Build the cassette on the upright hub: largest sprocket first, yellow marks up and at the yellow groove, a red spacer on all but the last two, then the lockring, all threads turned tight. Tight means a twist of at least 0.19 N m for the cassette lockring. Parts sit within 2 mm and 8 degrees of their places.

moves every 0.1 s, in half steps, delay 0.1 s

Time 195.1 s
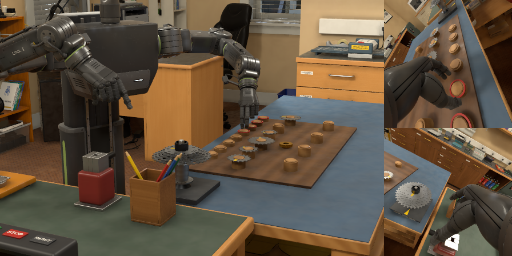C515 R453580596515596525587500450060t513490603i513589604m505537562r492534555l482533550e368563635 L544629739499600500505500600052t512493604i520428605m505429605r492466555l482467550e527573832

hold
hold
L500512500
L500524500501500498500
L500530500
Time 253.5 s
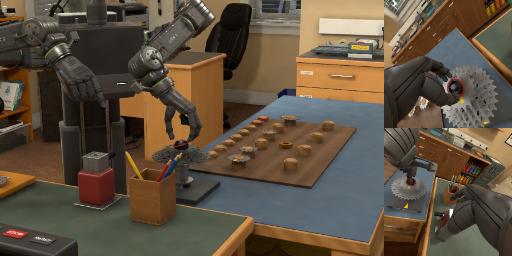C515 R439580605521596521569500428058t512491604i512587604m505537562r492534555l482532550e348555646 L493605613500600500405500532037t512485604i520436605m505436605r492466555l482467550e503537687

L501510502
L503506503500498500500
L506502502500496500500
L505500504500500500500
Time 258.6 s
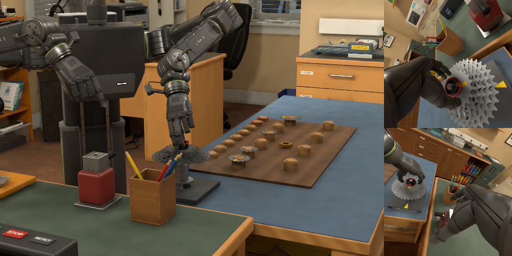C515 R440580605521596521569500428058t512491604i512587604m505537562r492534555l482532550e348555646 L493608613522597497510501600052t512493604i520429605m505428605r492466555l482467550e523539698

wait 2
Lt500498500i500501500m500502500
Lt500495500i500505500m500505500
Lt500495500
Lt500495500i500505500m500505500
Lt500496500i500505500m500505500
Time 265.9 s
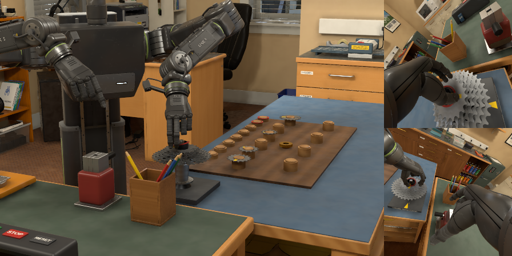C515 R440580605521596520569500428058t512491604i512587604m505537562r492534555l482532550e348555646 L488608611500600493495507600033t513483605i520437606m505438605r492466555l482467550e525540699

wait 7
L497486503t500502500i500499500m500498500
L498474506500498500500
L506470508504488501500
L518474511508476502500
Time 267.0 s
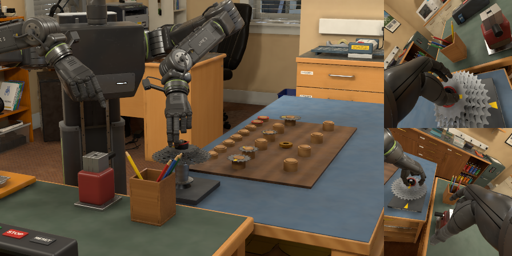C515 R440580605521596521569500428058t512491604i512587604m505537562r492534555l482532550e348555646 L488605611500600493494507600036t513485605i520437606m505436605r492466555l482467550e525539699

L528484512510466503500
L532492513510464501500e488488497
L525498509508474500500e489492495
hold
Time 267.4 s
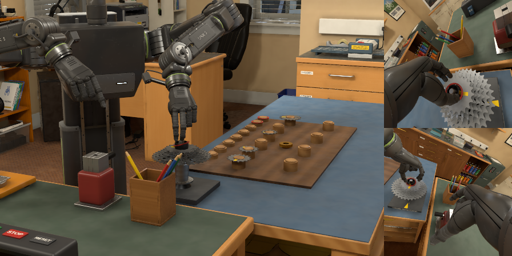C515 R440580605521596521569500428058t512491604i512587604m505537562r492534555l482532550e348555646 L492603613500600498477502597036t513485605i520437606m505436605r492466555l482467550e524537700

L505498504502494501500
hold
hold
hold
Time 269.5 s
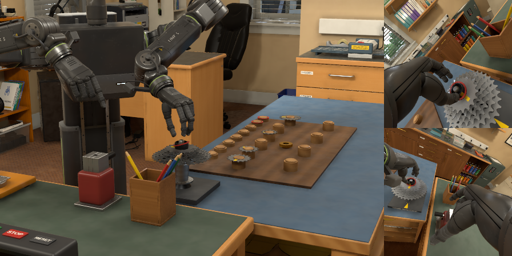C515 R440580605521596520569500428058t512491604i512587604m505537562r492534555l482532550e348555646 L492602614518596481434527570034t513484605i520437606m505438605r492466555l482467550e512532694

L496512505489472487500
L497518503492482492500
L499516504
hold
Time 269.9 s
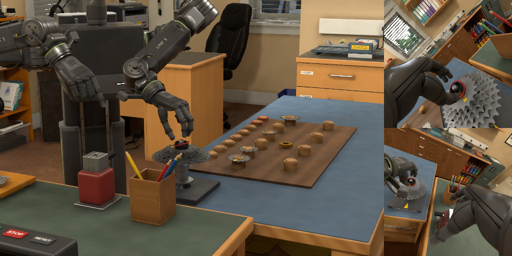C515 R439580605521596521569500428058t512491604i512587604m505537562r492534555l482532550e348555646 L492604614527594478426535558034t513484605i520437606m505438605r492466555l482467550e506534689

L501504502500498500500
hold
hold
hold
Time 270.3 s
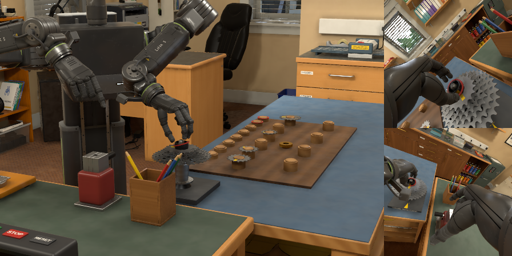C515 R440580605521596520569500428058t512491604i512587604m505537562r492534555l482532550e348555646 L492605614528594479425535557034t513484605i520437606m505438605r492466555l482467550e505535689

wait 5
L501504504
L500508506
L500512506
L501510504
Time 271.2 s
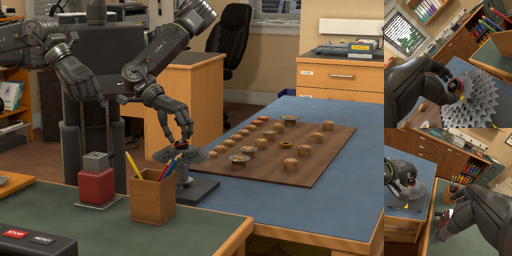C515 R439580605521596521569500428058t512491604i512587604m505537562r492534555l482532550e348555646 L491606615528594479426535557034t513484605i520437606m505438605r492466555l482467550e505536688

L501508502
hold
L504502501
hold
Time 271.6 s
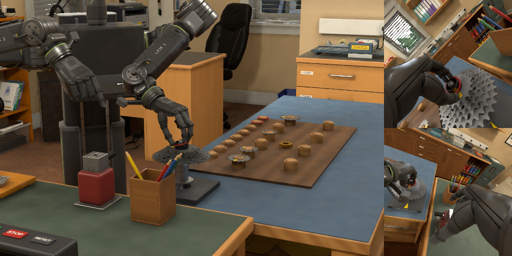C515 R440580605521596520569500428058t512491604i512587604m505537562r492534555l482532550e348555646 L492607615528594479425535557034t513484605i520437606m505438605r492466555l482467550e505536688

L504498501
hold
L504496501
hold
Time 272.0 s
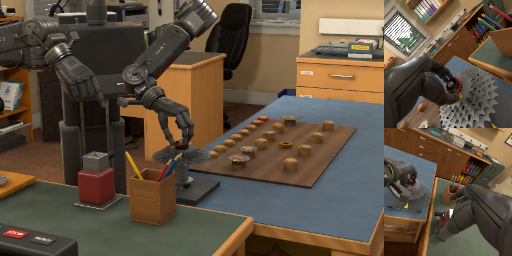C515 R439580605521596520569500428058t512491604i512587604m505537562r492534555l482532550e348555646 L492607614528594479425535557034t513484605i520437606m505438605r492466555l482467550e505537688

hold
L504498501
hold
hold
L501500502
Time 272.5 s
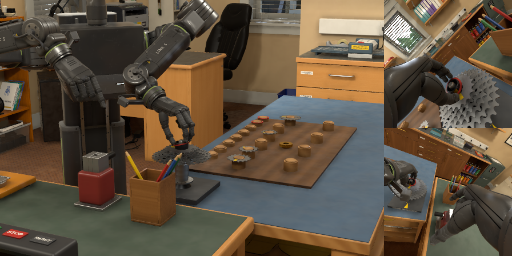C515 R439580605521596520569500428058t512491604i512587604m505537562r492534555l482532550e348555646 L492607614528594479425535557034t513484605i520437606m505438605r492466555l482467550e505536688

Lt500499500
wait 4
Lt500498500
hold
hold
L501496504t500502500i500497500m500497500
L501494504t500506500i500494500m500494500
L504490501505500505500t500507499
L504490499509500511500t500505500
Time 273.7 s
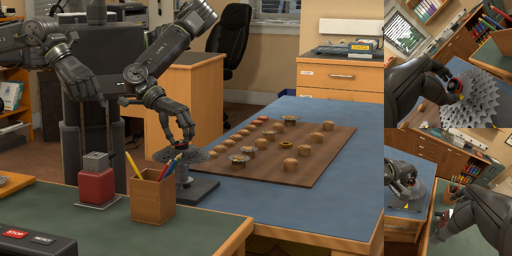C515 R440580605521596521569500428058t512491604i512587604m505537562r492534555l482532550e348555646 L492607614528594479425535557040t513487605i520434606m505434605r492466555l482467550e506536688

L507492498514500518500t500502500
L507498498514500518500
L506500500510500515500
hold
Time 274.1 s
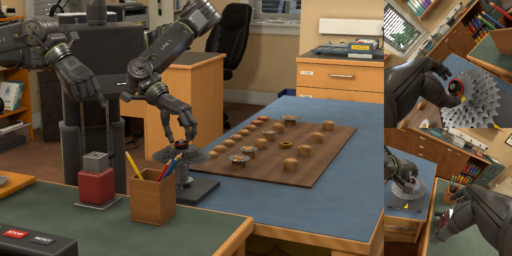C515 R440580605521596520569500428058t512491604i512587604m505537562r492534555l482532550e348555646 L493606614520597486423524559046t512490605i520432606m505432605r492466555l482467550e508537689

L501500502
Le496498499
L501500502
hold
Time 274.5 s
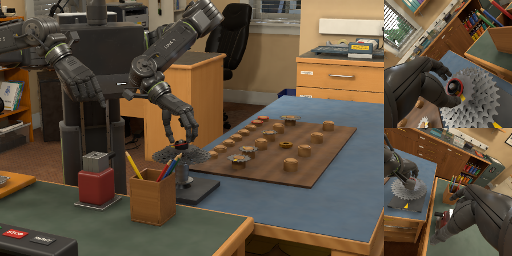C515 R440580605521596520569500428058t512491604i512587604m505537562r492534555l482532550e348555646 L493606614517598487422521559046t512490605i520432606m505432605r492466555l482467550e509537690

hold
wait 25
L501504502
L501508502
L501510502
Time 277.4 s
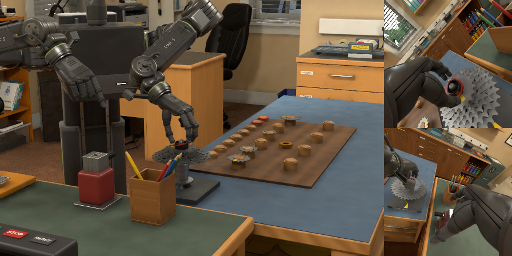C515 R440580605521596520569500428058t512491604i512587604m505537562r492534555l482532550e348555646 L493607613517598487422521559046t512490605i520432606m505432605r492466555l482467550e508536690

L501508502
hold
L501502502
hold
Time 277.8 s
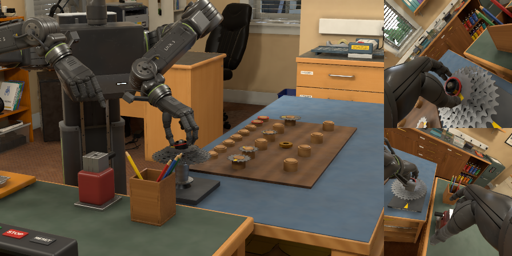C515 R440580605521596520569500428058t512491604i512587604m505537562r492534555l482532550e348555646 L493608613517598487422521559046t512490605i520432606m505432605r492466555l482467550e508537689

hold
Lt500499500
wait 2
Lt500498500i500502500m500502500
Lt500495500i500505500m500505500
Lm500505500
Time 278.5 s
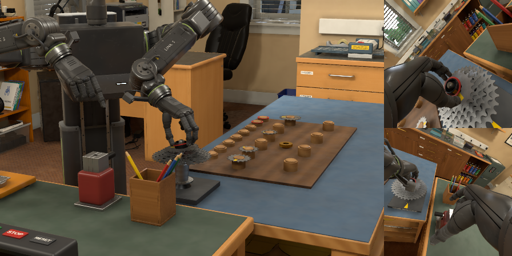C515 R439580605521596520569500428058t512491604i512587604m505537562r492534555l482532550e348555646 L493608613517598487422521559045t512490605i520432606m505433605r492466555l482467550e508537689

Lt500495500i500504500m500504500
Lt500497500
Lt500497499m500501499r500500498l500500498
Lt500496499i500503499m500502499
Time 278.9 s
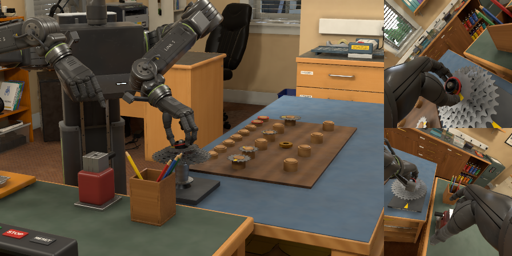C515 R439580605521596520569500428058t512491604i512587604m505537562r492534555l482532550e348555646 L493608613517598487422521559038t512487605i520436606m505437605r492466555l482467550e508537689

Lr500500497
Ll500500498
Lm500502500
hold
hold
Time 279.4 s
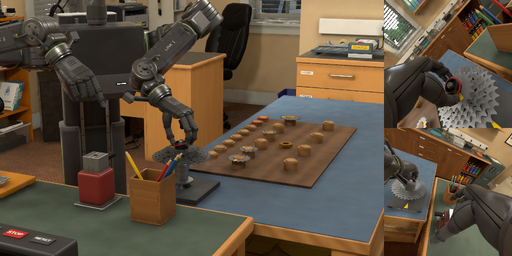C515 R440580605521596520569500428058t512491604i512587604m505537562r492534555l482532550e348555646 L493608613517598487422521559037t512486604i520437605m505437605r492466552l482467547e508537689

hold
L501498502503500505500
L504496501508500510500
L504496501510500515500
L504494501514500518500
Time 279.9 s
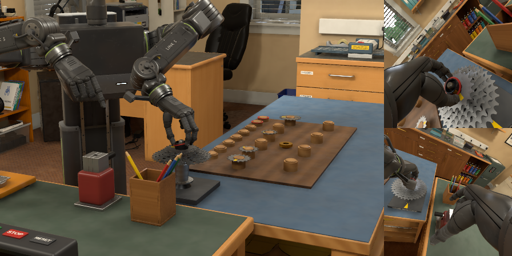C515 R440580605521596521569500428058t512491604i512587604m505537562r492534555l482532550e348555646 L493608613514598490422517560036t512486604i520437605m505437605r492466552l482467547e509538689

L504494499515500521500t501497500
L504494499517502521500t500497500
L504496501512502518500i499503500m500502499r500500499
hold
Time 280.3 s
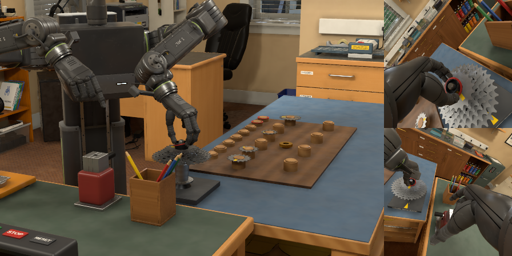C515 R440580605521596520569500428058t512491604i512587604m505537562r492534555l482532550e348555646 L493608613503600498421504561034t513484604i520438605m505438605r492466552l482467547e511539690

L501498502503500505500t500500501i500500501m500499500r500501503l501501502
Lr500501503
Ll500500501
Lt500499500r500500501l500500501
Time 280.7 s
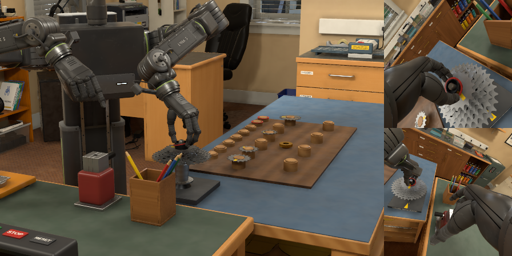C515 R439580605521596520569500428058t512491604i512587604m505537562r492534555l482532550e348555646 L493607613500600500421500561035t513484605i520437606m505437605r492467554l482468549e513540690

Li500501499m500501500r500499501
Ll500500501
hold
Lt500499499
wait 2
L501496504t500506500i499494500m500494500
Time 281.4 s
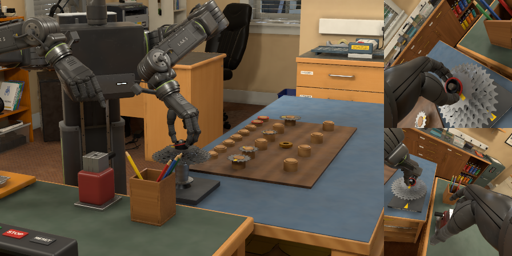C515 R440580605521596521569500428058t512491604i512587604m505537562r492534555l482532550e348555646 L494607613500600500421500561034t513484604i520438605m505438605r492466555l482468550e513540690

L501494504t500509500i499491500m500491500
L501490502t500508500i500493500
L499486502t500503500m500497500
L499484502
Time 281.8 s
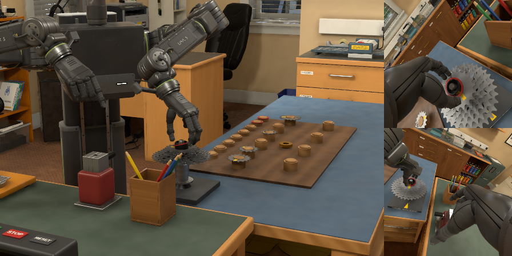C515 R440580605521596520569500428058t512491604i512587604m505537562r492534555l482532550e348555646 L494607613500600500421500561049t513492604i520430605m505429605r492466555l482468550e513539691

L499482504i500501500
L499482504
L501482504
hold
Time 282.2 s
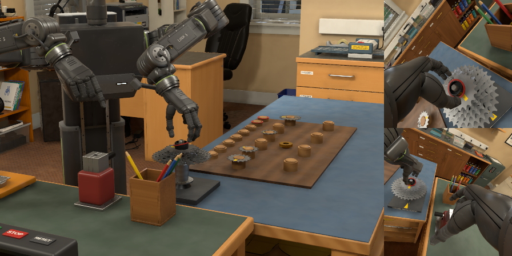C515 R440580605521596521569500428058t512491604i512587604m505537562r492534555l482532550e348555646 L493604613500600500421500561048t512491604i520431605m505430605r492466555l482468550e513538691

L501492502
hold
hold
hold
hold
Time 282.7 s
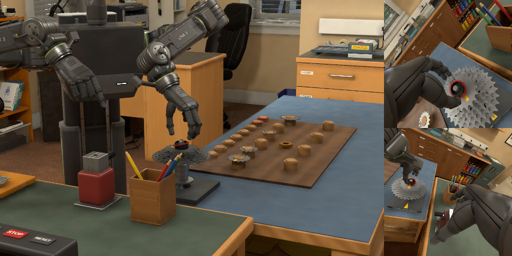C515 R440580605521596520569500428058t512491604i512587604m505537562r492534555l482532550e348555646 L493603613500600500421500561048t512491604i520431605m505430605r492466555l482468550e513538691

Li500499500
Lt500503501i499495501m499508498
Lt500510501i496488501m499522487
Lt500516500i495486500m499529472
Lt500516498i494486498m501524462
Lm501513474
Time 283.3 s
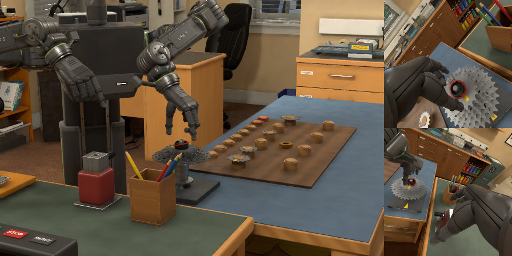C515 R440580605521596521569500428058t512491604i512587604m505537562r492534555l482532550e348555646 L493603613500600500421500561054t512504605i516417606m504456585r492466555l482468550e513538691

Lm501504485
hold
Lm500500497
hold
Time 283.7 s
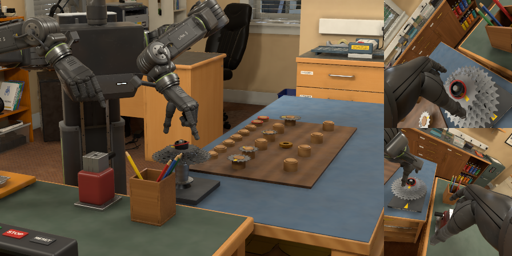C515 R440580605521596520569500428058t512491604i512587604m505537562r492534555l482532550e348555646 L493603613500600500421500561060t512510603i513412604m505463563r492466555l482468550e513538691

Lt500493501i500503501m500500499
L501500502t501490499i500508499
L501502502t500487494i500512493
L501504502t500487488i500512489
L501504504t500490490i500508491
L499504504t500496499i500503499m500500499r500500499e495498496
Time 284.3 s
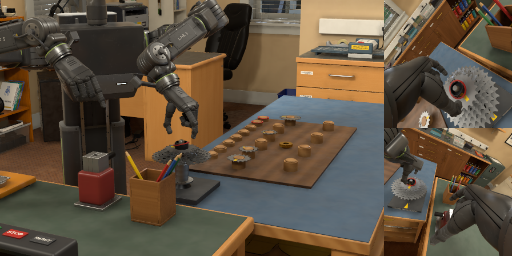C515 R440580605521596520569500428058t512491604i512587604m505537562r492534555l482532550e348555646 L493603613500600500421500561038t513496599i513426599m505463563r492466555l482468550e513538691

L499504504t500500498i500500498m500500499r499500500
L499504502t500499498i500500499m499500500
Lt500496497i500504498m500500499r500500499l500499499
L501504502t500492499i501508499m500500497r500500497l501500498
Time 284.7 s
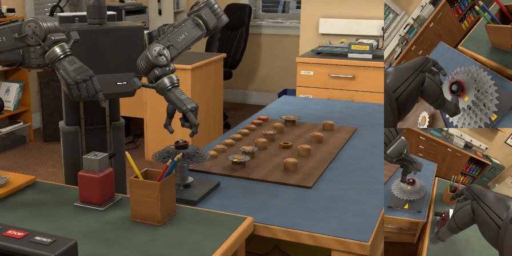C515 R440580605521596520569500428058t512491604i512587604m505537562r492534555l482532550e348555646 L493604613500600500421500561033t513492594i513429595m505463562r491466555l482468550e512537691

Lt500500498i500500498m500500501r500500501l500500501
L501504504t500500499i500500499m500500501r500500501l500500501
Lt500497499i500502499m500500499r500500499l500499499
L501504502t500501499i500499498m500500501r500500501l501500500
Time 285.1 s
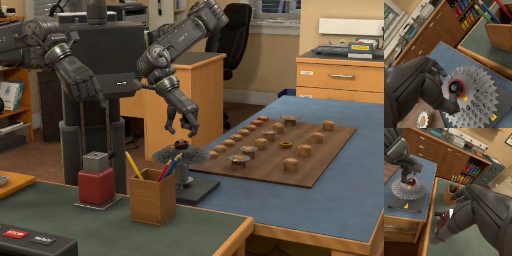C515 R440580605521596521569500428058t512491604i512587604m505537562r492534555l482532550e348555646 L493605613500600500421500561028t513488591i513432593m505464562r492466555l482467550e512538691

Lt500503499
L501502502l500500501
L499502502l500500501
L499502504
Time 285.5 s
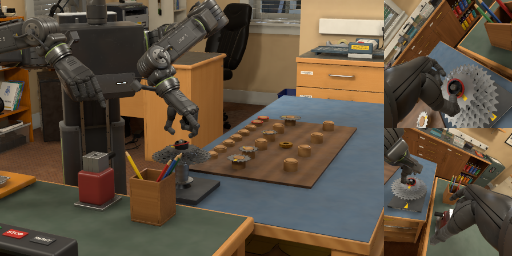C515 R440580605521596520569500428058t512491604i512587604m505537562r492534555l482532550e348555646 L493605613500600500421500561030t513490591i513431591m505464563r492466556l482467550e512538691

L501502504
L501502504
L501502502
hold
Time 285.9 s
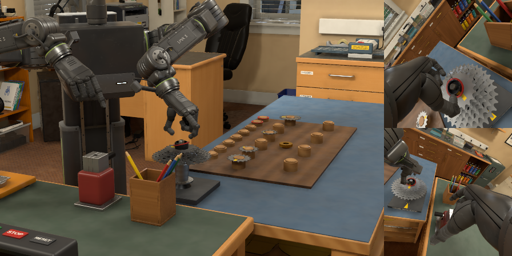C515 R440580605521596520569500428058t512491604i512587604m505537562r492534555l482532550e348555646 L493606613500600500421500561030t513490591i513431591m505464563r492466556l482467550e512538691

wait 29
Lt500500501i500499501
Lt501503506i499495507
Lt501509511i499488512
Lt500516511i499483510
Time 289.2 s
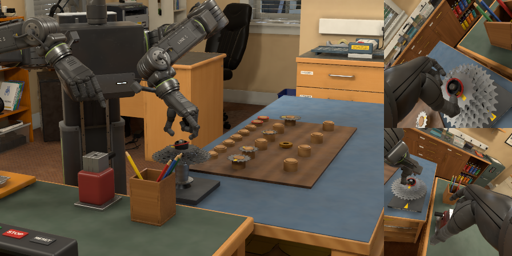C515 R440580605521596520569500428058t512491604i512587604m505537562r492534555l482532550e348555646 L493606613500600500421500561034t514492594i512427596m505464563r492466556l482467550e512539691

Lt499517507i501486505
Lt501512502
Lt500504500
Lt499501499
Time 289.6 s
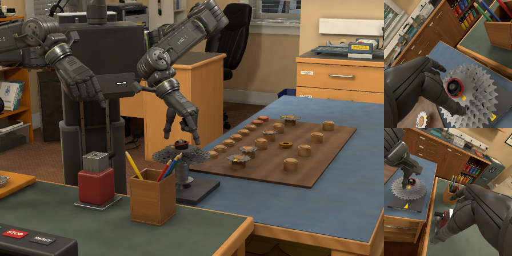C515 R440580605521596520569500428058t512491604i512587604m505537562r492534555l482532550e348555646 L493606613500600500421500561060t513509604i513411603m505464563r492466556l482467550e512539691

Lt499501500
hold
L501500504500502500500t500492502i500508502
L501498504500514500500t500486502i500514502
L499498504500528500500t500484501i500516501
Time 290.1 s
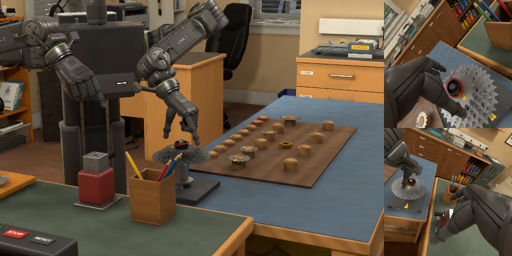C515 R440580605521596520569500428058t512491604i512587604m505537562r492534555l482532550e348555646 L493606613500600500421500561059t513510603i513412604m505464563r492466556l482467550e512539691

L499496504500540500500t500489500i500512500
L501496504500546500500t500491500i500504500
L501496504498548499500t500496500i500505500
L501496502498548499500t500497500e529500522
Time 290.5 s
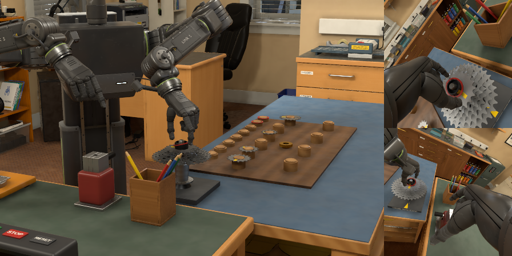C515 R440580605521596521569500428058t512491604i512587604m505537562r492534555l482532550e348555646 L493606613500600501433500574034t513493605i513429605m505464563r492466556l482467550e516538693

L499496504500548500500t500494499i500508499m500500498r500500498l500500499
L499494504500548500500t500498500i500501500m501500500r500500499l500499500
L499494504499548502500t500496500i500505500m500500499l500500499
L501494502499548502500t500502500i500498500m500500501r500500501l500500501
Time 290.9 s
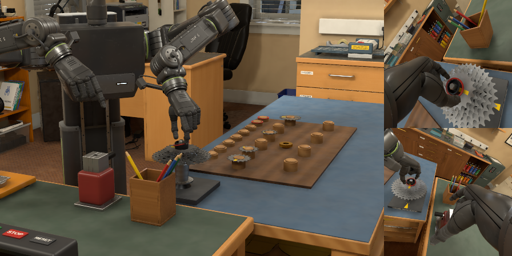C515 R440580605521596521569500428058t512491604i512587604m505537562r492534555l482532550e348555646 L493606613501600500455500589026t513488604i513435605m505464562r492466555l482467550e521538697

L501496502499548502500
L501496502500548500500
L499496504500548500500e523514515
L499496504498548499500
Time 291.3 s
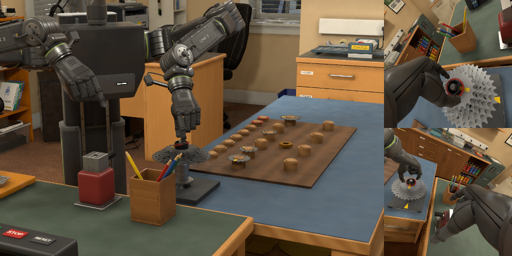C515 R440580605521596520569500428058t512491604i512587604m505537562r492534555l482532550e348555646 L493605613500600500480500598028t513489604i513433605m505464562r492466556l482467550e526541700

L499496504498546501500
L499496504499546502500
L499496504499548502500
L499496504500548500500
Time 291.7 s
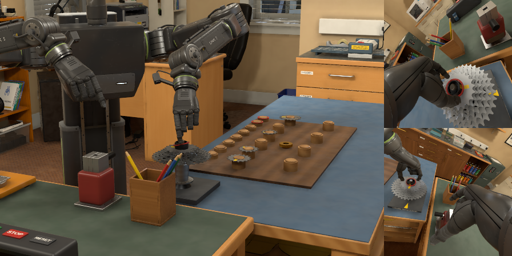C515 R440580605521596520569500428058t512491604i512587604m505537562r492534555l482532550e348555646 L493605614500600500509500600029t513489604i513433605m505464562r492466556l482467551e530544702

L497496503500548500500
L499496504498548499500
L498498506500548500500e505530495
L496498505499548502500
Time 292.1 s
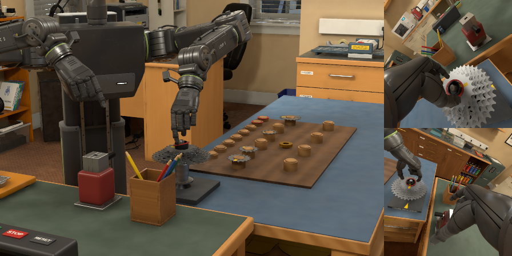C515 R440580605521596520569500428058t512491604i512587604m505537562r492534555l482532550e348555646 L492604614501600500535500594029t513489604i513433605m505464562r492466556l482467551e532549703

L494500507500544500500
L492502508500538500500
L494502507498526499500
hold
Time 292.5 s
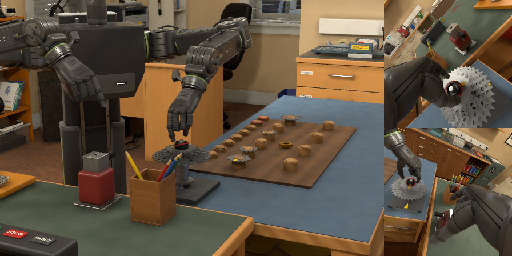C515 R440580605521596520569500428058t512491604i512587604m505537562r492534555l482532550e348555646 L492604614500600500554500584029t513489604i513433605m505464562r492466556l482467551e533552702

hold
hold
L499498504500502500500
hold
hold
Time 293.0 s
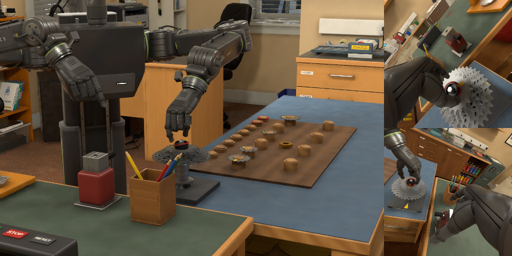C515 R440580605521596520569500428058t512491604i512587604m505537562r492534555l482532550e348555646 L491605615500600500559500581029t513489604i513433605m505464562r492466556l482467551e533554702

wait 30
L498510501
L498518501
L498524501
L499524502
